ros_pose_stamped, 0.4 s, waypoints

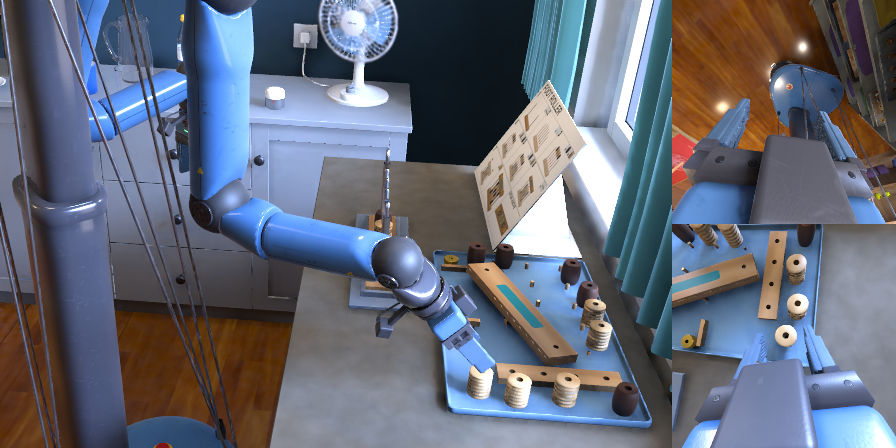R 322 -553 92, 58 -28 -77, -43 -90 1, 54. L 256 233 106, 0 0 -100, 10 -100 0, 94. Base. Camera -476 -1188 832, 55 69 -47, 80 -60 4
right_pose: {position: {x: 0.3225, y: -0.5533, z: 0.0919}, orientation: {x: 0.917, y: -0.208, z: 0.332, w: 0.079}}
right_gripper: {position: 0.0544}
left_pose: {position: {x: 0.2559, y: 0.2331, z: 0.1064}, orientation: {x: 0.999, y: 0.050, z: 0.001, w: 0.002}}
left_gripper: {position: 0.0940}
base: {forward: 0.0000, left: 0.0000, turn_left: 0.000}

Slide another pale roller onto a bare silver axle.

right_pose: {position: {x: 0.3366, y: -0.5600, z: 0.0514}, orientation: {x: 0.917, y: -0.208, z: 0.332, w: 0.079}}
right_gripper: {position: 0.0144}
left_pose: {position: {x: 0.2558, y: 0.2330, z: 0.1064}, orientation: {x: 0.999, y: 0.050, z: 0.001, w: 0.002}}
